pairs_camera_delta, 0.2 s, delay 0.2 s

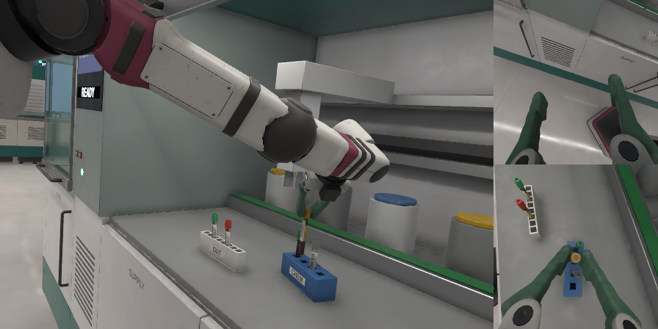R 136 101 845, -26 69 68, 96 12 24, 15. L -825 -24 954, 53 62 58, 84 -28 -47, 100. Camera 360, 9 -99 -12

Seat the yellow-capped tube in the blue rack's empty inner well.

R: position x=+8 y=+3 z=+0 rotation rx=-0.2 ry=+0.1 rz=-0.3 grip=-5 | L: position x=-1 y=+0 z=+0
